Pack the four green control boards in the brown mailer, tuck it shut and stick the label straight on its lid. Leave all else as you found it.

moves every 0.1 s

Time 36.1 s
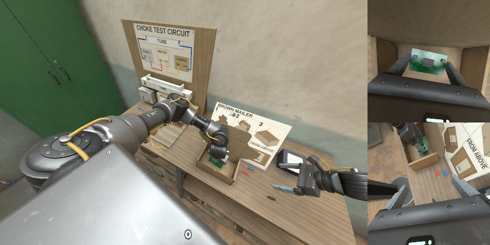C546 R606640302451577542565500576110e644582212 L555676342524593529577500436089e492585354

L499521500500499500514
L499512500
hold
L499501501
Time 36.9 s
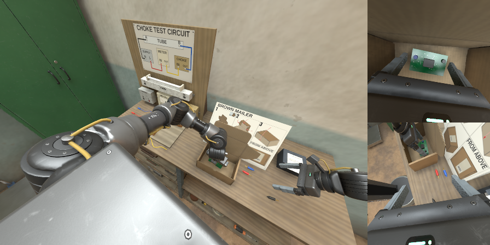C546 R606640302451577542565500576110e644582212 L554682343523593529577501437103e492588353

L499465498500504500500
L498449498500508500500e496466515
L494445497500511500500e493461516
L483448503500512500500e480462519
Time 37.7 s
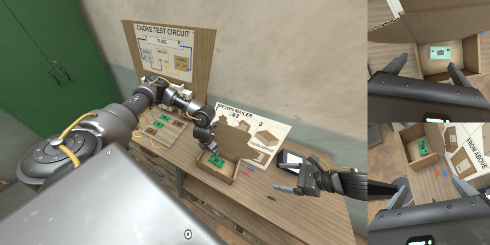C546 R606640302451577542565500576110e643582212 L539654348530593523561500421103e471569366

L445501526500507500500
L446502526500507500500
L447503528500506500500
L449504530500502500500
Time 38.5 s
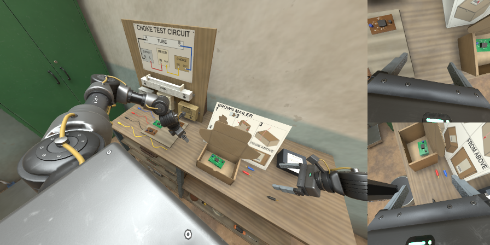C546 R606640302451577542565500576110e644582212 L497658375532592524560500420103e421567362

L457510543502491498500e466496486
L457510544502491499500
L457509544502491499500
L457509544502491498500
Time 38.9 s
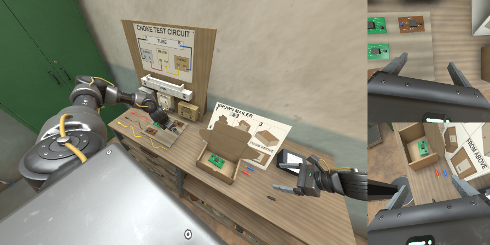C546 R606640302451577542565500576110e644582212 L481662392530591529569501427103e409566357

L457509544502491498500
L457510544502491498500
L458509543502491498500
L458510542502490499500
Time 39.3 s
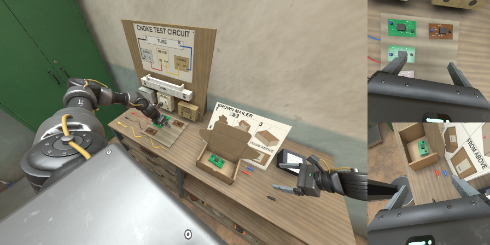C546 R606640302451577542565500576110e644582212 L464666409529589535577500436103e404567354

L458509542501490499500e501502500
L465507536501492499500
L473505528502494499500
L485503515
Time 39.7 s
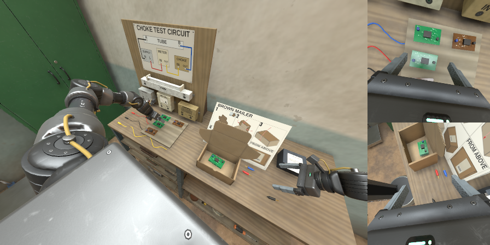C546 R606640302451577542565500576110e644582212 L451669422526588539583500445103e405568354

hold
hold
hold
hold
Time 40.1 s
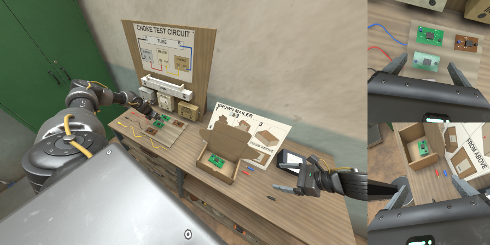C546 R606640302451577542565500576110e644582212 L450669423526588540583500445103e405569354

L499513500
L499524500
L499528500
L500524501500501500500
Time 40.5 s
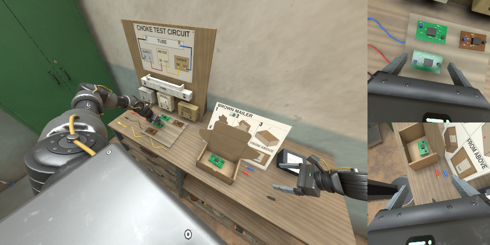C546 R606640302451577542565500576110e644582212 L450677423526588539583500445103e408573355

L500520500
L500517500
L500510500
hold
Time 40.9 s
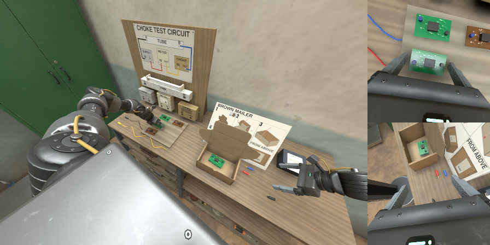C546 R606640302451577542565500576110e644582212 L450683423526588539583500444103e411577355

L500500500
L500499500500500500477
hold
hold
hold
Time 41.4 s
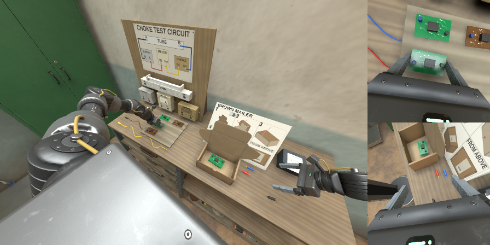C546 R606640302451577542565500576110e644582212 L450683423526588539583500444089e411577355

hold
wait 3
L500484500
L501468498
L509458489500502500500e481471497
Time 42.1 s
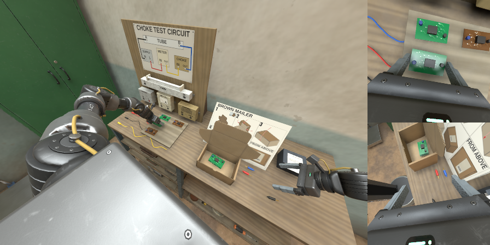C546 R606640302451577542565500576110e644582212 L450677423526588539583500444089e408574355

L520461478500504500500
L532471468500506500500
L539482461499508500500
L542489458499509500500
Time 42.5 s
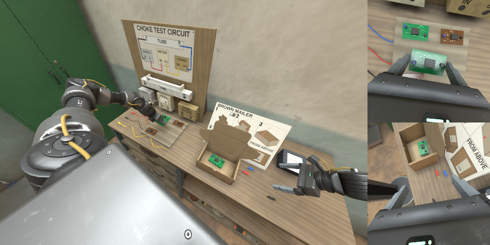C546 R606640302451577542565500576110e644582213 L461665412529588537579501438089e403566354

L542491457499509500500
L543491457500509500500
L542491457500509500500e509499506
L542490457500509500500e513499508
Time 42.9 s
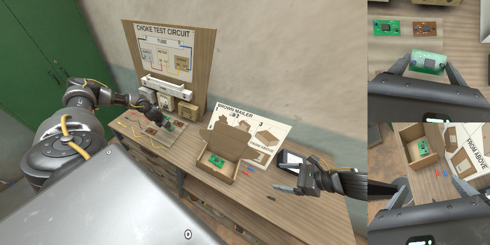C546 R606640302451577542565500576110e644582212 L477662395533588534571501429089e404566354

L542490457499509499500e516500509
L542490457499509500500
L542491457500509500500
L542491458500509500500
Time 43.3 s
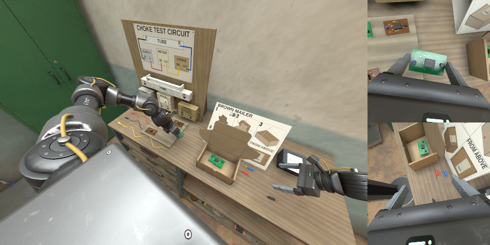C546 R606640302451577542565500576110e644582212 L494658378537588529562500421089e412567358

L542491458500509500500
L544491459499508500500e542504515
L546493462500506500500e551503516
L549495466500501500500
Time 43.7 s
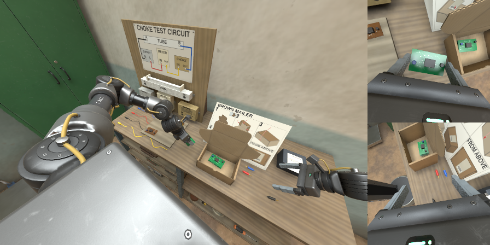C546 R606640302451577542565500576110e644582212 L511655363540588525553500415089e427569364

L550496470500497500500
L552497472500494500500
L553498475500494501500e582501502
L553498475500494501500e582499496
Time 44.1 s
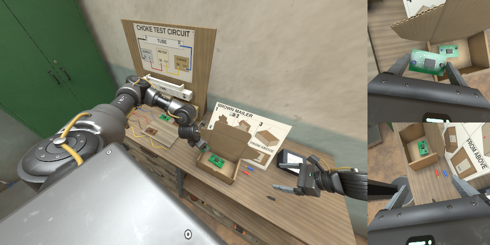C546 R606640302451577542565500576110e644582212 L531654351538588527558500419089e456571367

L553500476500493500500e579498490
L549510477500491500500e572508483
L545521481500489500500e563517478
L530536489500488500500e542528478
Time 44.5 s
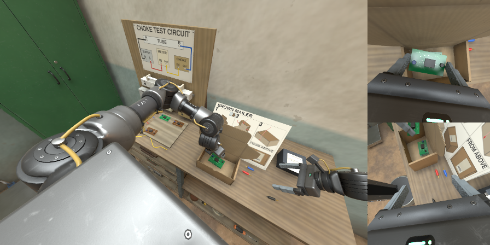C546 R606640302451577542565500576110e643582212 L550657343534589531567500426089e484574361

L515546497500487500500e523534481
L504544503500489499500e508531486
L500535503500493499500e498529490
L499526502e492527492
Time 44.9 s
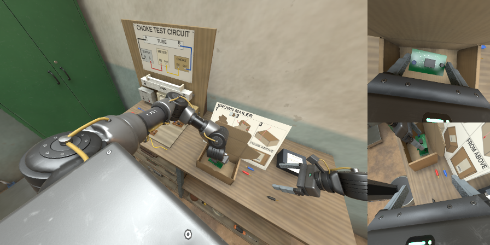C546 R606640302451577542565500576110e643582212 L555673342530588536577500436089e490585355

L498520501500499500514e491521495
L499511501
L499505501
hold
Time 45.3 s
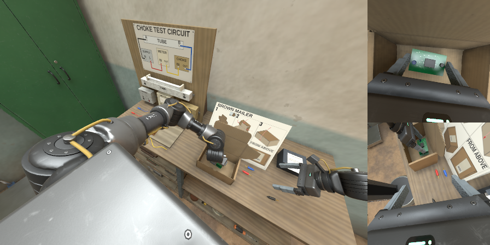C546 R606640302451577542565500576110e644582212 L555678343529588536578500437089e488591354

hold
hold
hold
L500500500
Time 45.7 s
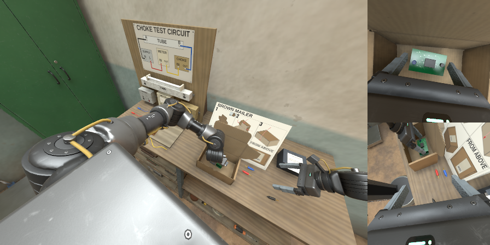C546 R606640302451577542565500576110e644582212 L554678342529588536578500437103e488591354

hold
hold
L499482499500502500500
L499464498500505500500
L497448498500509500500e496468514
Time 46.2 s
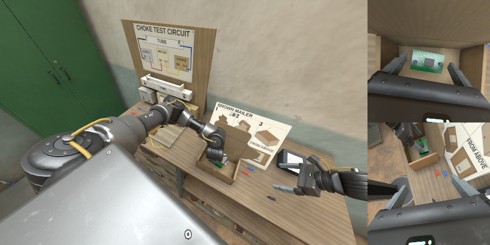C546 R606640302451577542565500576110e643582212 L554672342531588535576500435103e487588355

L492445498500512500500e490463517
L477452506500513500500e471465521
L462467514500512500500
L449484522500509500500
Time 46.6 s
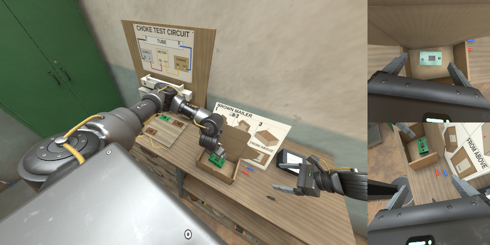C546 R606640302451576542565500576110e643582213 L546655344536588530564500423103e477576363

L445495526500508500500
L443501527500507500500
L444501527500507500500e416495500
L446502528500506500500e420492494
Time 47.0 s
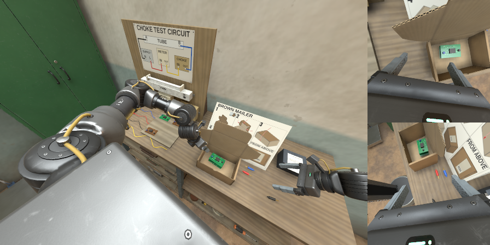C546 R606640302451577542565500576110e644582212 L528654353538588527557500418103e446574366

L449503533500505500500
L453505540500500499500
L458507545500494499500
L462508551501491499500
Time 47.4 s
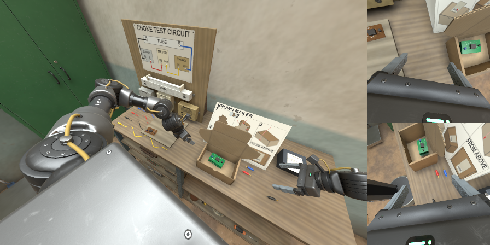C546 R606640302451577542565500576110e644582212 L506655369539588526556500417103e421571362

L465509552501490500500
L467509553501490499500e482493493
L467510553500490499500e488495495
L467510554501490499500
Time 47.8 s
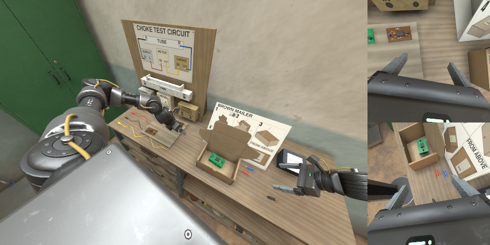C546 R606640302451577542565500576110e643582212 L493659390536588532566500425103e412569358

L467510554501490500500
L467510553501490500500
L467509553501490500500
L467509553501489499500
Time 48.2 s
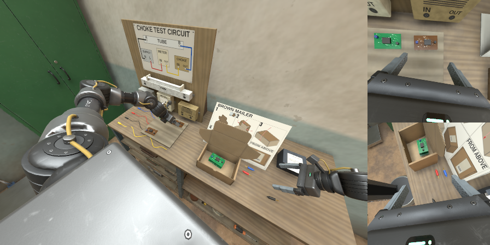C546 R606640302451577542565500576110e644582212 L480663411532587537576500434103e412571358

L467510554501489499500
L467510554501490500500e517507506
L468509552501491500500e522507508
L473507545501492500500
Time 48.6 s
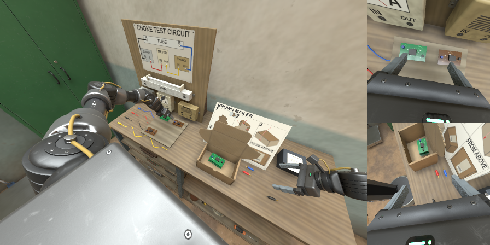C546 R606640302451577542565500576110e644582212 L467667432527587541584500445103e418573360

L479506535501493500500
L488503519
L495501507
L500500500500499500500
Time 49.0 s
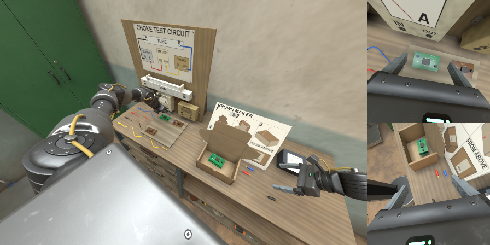C546 R606640302451577542565500576110e644582212 L461669441525587543587500450103e423576361

hold
hold
L500512501
L500523502
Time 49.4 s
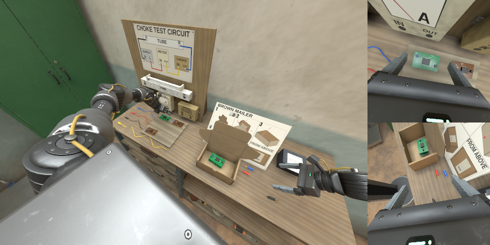C546 R606640302451577542565500576110e644582212 L461670441525587543587500451103e424577361

L500529501
L501524501
L501520501
L500517500
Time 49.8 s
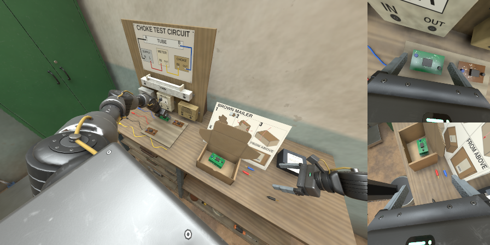C546 R606640302451577542565500576110e644582212 L461680441525587543587500451103e431585360

L500511500
hold
L500500500
L500499499500500500477
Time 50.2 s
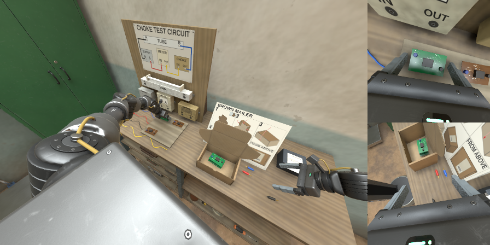C546 R606640302451577542565500576110e644582212 L462683441525587543587500451103e433587360

hold
hold
hold
hold
hold
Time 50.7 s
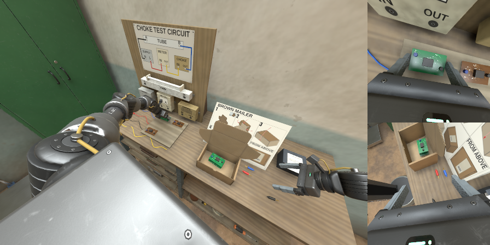C546 R606640302451577542565500576110e644582212 L462683441525587543587500451089e433587360

L500483500
L501467498
L507457487500502500500
L516461472500505500500e463466497
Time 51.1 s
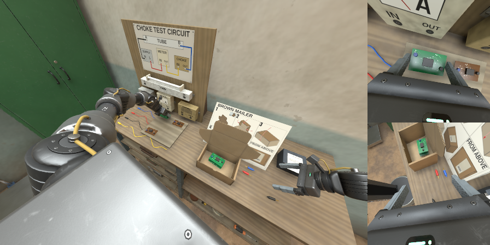C546 R606640302451577542565500576110e644582212 L462673440525587543587500450089e425579360

L525471459500508500500e467473495
L530483451500510500500e473482493
L533490448499510500500e480490493
L533491447499510500500e486493495
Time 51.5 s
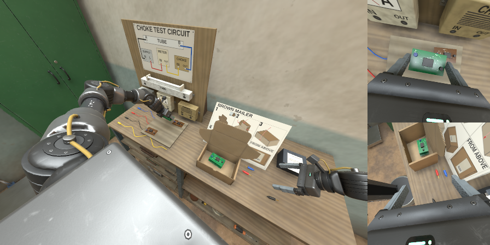C546 R606640302451577542565500576110e644582212 L473664423529586541581501441089e413571358

L533491446499510500500e490494496
L533491446500510499500e493497497
L533491446500510499500e497497499
L533492446499510500500
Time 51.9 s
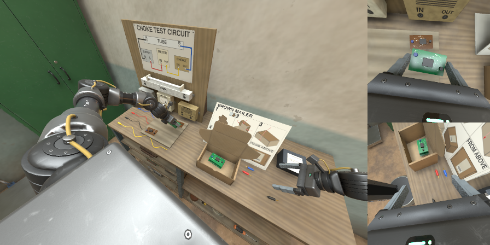C546 R606640302451577542565500576110e644582212 L486661402535586537572501431089e410570357

L532491448499510500500
L533491448499510500500
L532491447500510500500
L533491447500510500500
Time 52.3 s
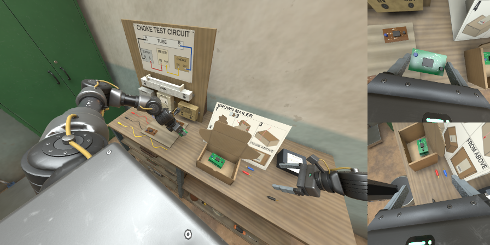C546 R606640302451577542565500576110e644582212 L498657381539587531562500422089e413570358

L535491449500510500500e525504510
L538492452499509500500e534504513
L542494456e548506514
L546496461500500500500e561508514
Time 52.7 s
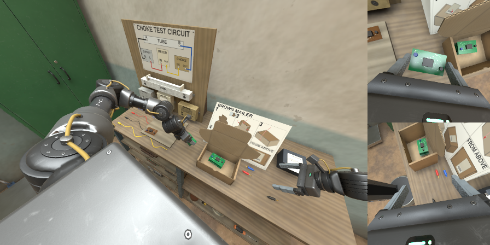C546 R606640302451577542565500576110e644582212 L513654362542587527553500415089e426572363

L550497467500496500500
L553498472500494500500
L554498474500493501500
L555499474500493501500
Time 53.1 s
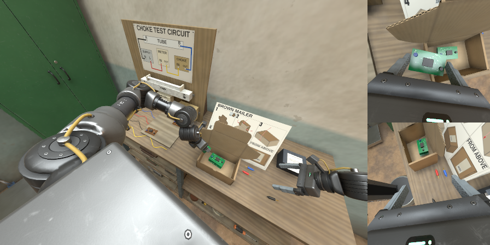C546 R606640302451577542565500576110e644582212 L530654352541586529558500418089e456576366

L554502475500493500500e582502488
L550510477500492500500e573506482
L537526486500488500500e555518479
L522541494500485500500e535529478
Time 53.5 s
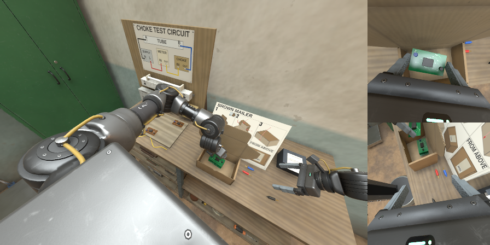C546 R606640302451577542565500576110e643582213 L552657342537587534568500426089e483578360

L509544500500486500500e518531482
L502536503501491499500
L499527502500495499500e495523492
L499521501500498500514e490523494
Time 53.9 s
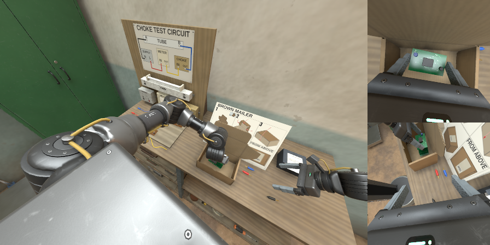C546 R606640302451577542565500576110e643582212 L555672342532587539577500437089e488589354

L499513500
hold
hold
hold
hold
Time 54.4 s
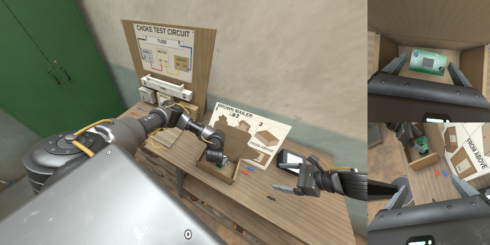C546 R606640302451577542565500576110e643582212 L554675342531587539578500437103e486593353

L499482499500503499500
L498464498500506500500
L495449498500511500500
L489447499500515500488e484465520
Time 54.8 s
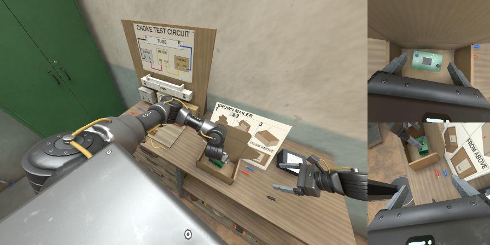C546 R606640302451577542565500576110e643582212 L554667342533587537574500433103e485587356

L479457503501518498500
L470471507502520497475
L462485510502521495500
L458491513502521494462
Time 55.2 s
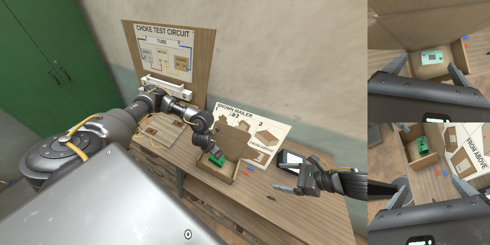C546 R606640302451577542565500576110e643582212 L544651344546584528553499415103e464580364

L455493515503521494500
L456493515503521494467
L462495515502521493500
L469497517502520492491
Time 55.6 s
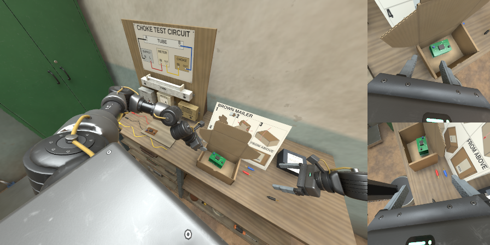C546 R606640302451577542565500576110e644582212 L528649349558580516528499404057e429579362

L474499518501520490500
L478500519500520490494
L479501519500520490500e469488489
R500500502500500501485 L481500519500520490495
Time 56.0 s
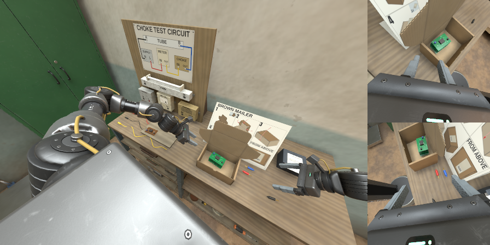C546 R606640302451577542565500576110e644582212 L519649355568573501504498400047e412576356

R499502510503498504500 L483500518500519490500
R497504520506496508463 L487499519500519490500
R495506530509494511500 L495498520499519490500
R495506536510493513460 L504495522497519489500
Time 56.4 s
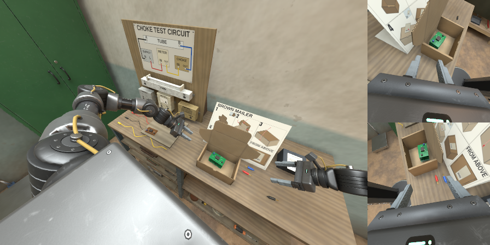C546 R605641309443569544561501579080e642585217 L513649364576562480475500403042e409574356

R495506538511493515472 L515492523496518489500
R496506537510493515474 L522490522495517489500
R497505531509495512500 L524489519496514490500
R497503524507496509500 L519491514496511492500
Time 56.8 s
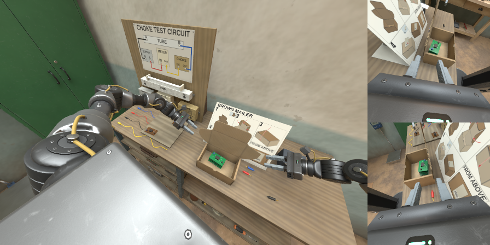C546 R603643323427550546553501585040e634588233 L520645372577549459453500412042e423577361

R498502512504498505500 L510495508498506496500
L504497502
hold
hold
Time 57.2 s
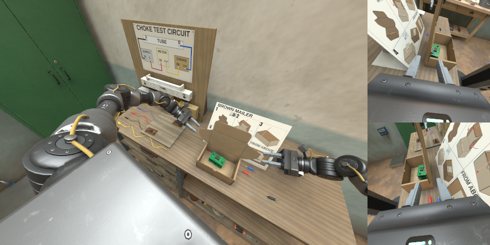C546 R602644326423545546552500586040e631587238 L523644374576545454449500414042e429578362

L500500500500500500500
hold
hold
R491505506500500500496 L508505494500500500494
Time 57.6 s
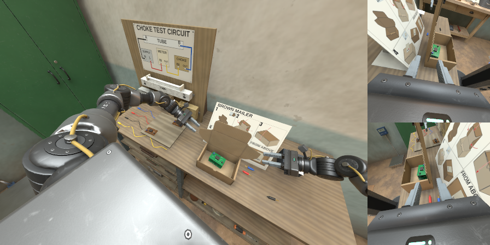C546 R603644326424545546552500586040e631588238 L523644374576545454449500414042e429578362

R482511511500500500492 L517510489500500500491
R477514513 L522514486
R479513513500499500500 L520513488
R487508508 L512509493
